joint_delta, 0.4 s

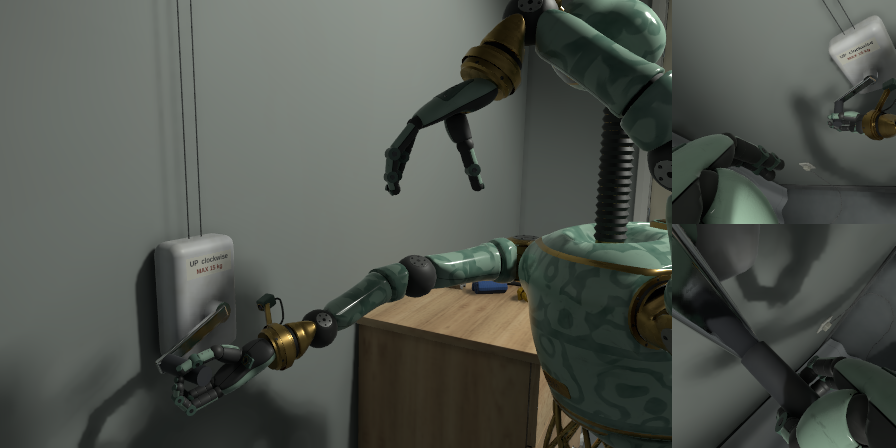R joints 89 -2 64 34 -19 10 127, 671 24 1103, 76 44 48, 47 14 -87, 4, tips 16 53 93, 19 67 88, 4 71 94. L joints 154 19 79 58 113 102 -141, 381 121 1328, 0 0 -100, -100 0 0, 81, tips 13 10 103, 18 -89 104, 3 -89 105. Torso joints 723. Camera 597 643 1367, -19 -97 -15, -98 19 0

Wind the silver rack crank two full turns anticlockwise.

R516606416718539604492496t507513493i499500500m500500500 L497495499489498501495500
